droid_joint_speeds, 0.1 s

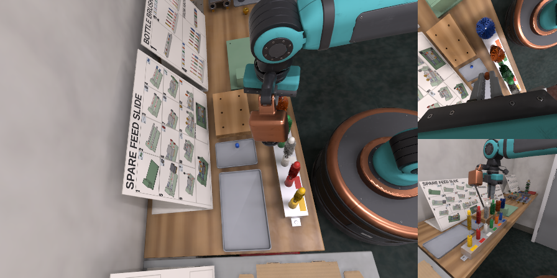R joints 18 -7 102 0 85 -78, 557 -162 208, 1 1 -100, -87 50 0, 12. Camera 709 144 731, 3 -46 -89, -94 29 -18

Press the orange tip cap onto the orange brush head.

[0.11, -0.10, -0.02, 0.00, 0.12, -0.11, 1.00]
